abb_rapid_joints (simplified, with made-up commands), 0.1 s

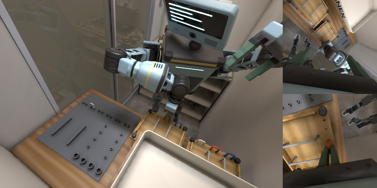R joints 134 34 -101 114 -73 84 13, 422 -118 228, 0 0 -100, -90 43 0, 7. L joints 151 4 -76 40 -57 108 -112, 498 9 582, 3 -43 -90, 22 -88 42, 110. Torso joints 442. Base. Camera 851 -291 780, -72 2 -70, -7 99 10
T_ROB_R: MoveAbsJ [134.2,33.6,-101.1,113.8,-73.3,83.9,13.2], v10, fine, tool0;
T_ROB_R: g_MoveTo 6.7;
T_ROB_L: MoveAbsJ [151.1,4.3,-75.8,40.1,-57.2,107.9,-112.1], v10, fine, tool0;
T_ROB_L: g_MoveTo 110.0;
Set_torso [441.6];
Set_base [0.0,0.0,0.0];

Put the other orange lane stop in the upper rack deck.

T_ROB_R: MoveAbsJ [133.9,33.8,-101.3,114.0,-73.6,83.7,13.2], v20, fine, tool0;
T_ROB_R: g_MoveTo 0.0;
Set_base [0.1,0.0,0.0];
